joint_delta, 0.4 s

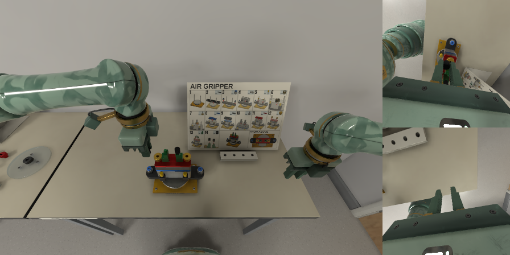R joints 89 75 -102 130 104 -92 83, 338 -321 142, 0 0 -100, 1 -100 0, 23. L joints 92 37 -85 123 128 -116 34, 370 126 235, 0 1 -100, 100 0 0, 16. Torso joints 378. Base. Head 0 48. Camera 131 0 593, 67 0 -74, 0 -100 0

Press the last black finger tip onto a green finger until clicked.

R500500500500500500500500 L507412493425492509508484 B500500500
